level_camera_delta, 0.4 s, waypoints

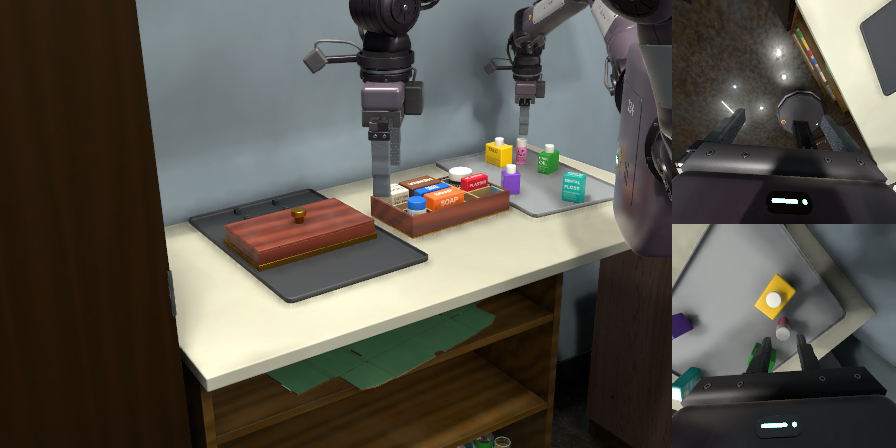R 437 585 1969, 0 100 0, 23 0 97, 36. L 53 352 1012, 0 100 0, 17 0 99, 110. Base. Camera 682, -1 39 92, 100 4 0

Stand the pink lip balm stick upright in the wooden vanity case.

R497514500500500500500 L500500500 B500500500
